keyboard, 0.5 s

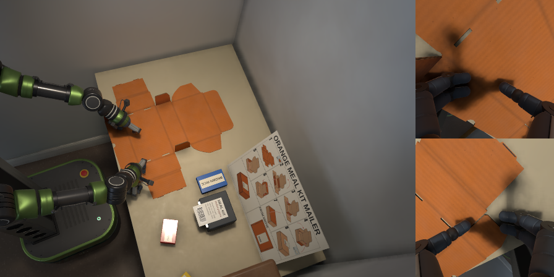R -138 1319 383, 17 97 14, -30 19 -93, 45, tips 0 -31 130, 12 30 131, -12 31 131. L -207 1320 597, 21 98 2, 88 -18 -43, 44, tips 0 31 129, 12 -30 130, -12 -30 128. Base. Camera 2106, 9 91 40, 100 -10 0

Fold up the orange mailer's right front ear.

R> a4 r27 w8 i2 l1 x12 middle 0 -2 -1 L> middle 0 0 3
